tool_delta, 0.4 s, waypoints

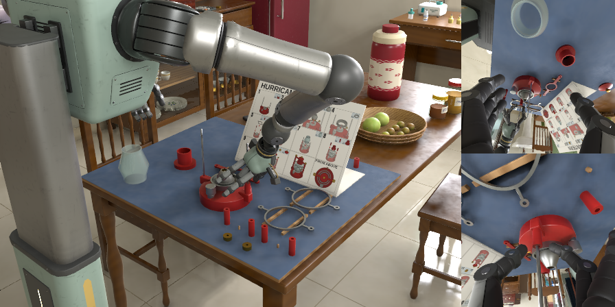R 36 751 1338, -30 86 41, -83 -2 -56, 34, tips 0 -26 145, 23 103 129, 0 25 146, -23 102 129. L -269 594 1550, 35 93 -13, 36 0 93, 104, tips 0 62 145, 23 -60 146, 0 -60 146, -23 -60 146. Base. Camera 863, -1 44 90, 100 3 0

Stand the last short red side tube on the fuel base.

R530478361483513466501t500499500i500500500m500500500r500500500 L500500500500500500501t500501500i500500500m500500500r500500500 B500500500
